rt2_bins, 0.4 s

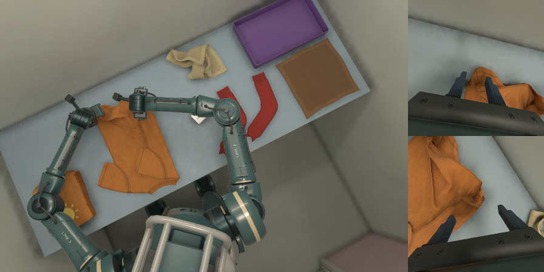R 575 -68 882, 26 1 -96, 85 -48 22, 96. L 641 132 860, 36 1 -93, 0 -100 -1, 42. Base. Camera 207 -154 2061, 12 -6 -99, -45 -89 0

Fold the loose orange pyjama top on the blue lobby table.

0 134 128 125 127 126 133 32 130 127 126 129 126 128 157 128 128 128
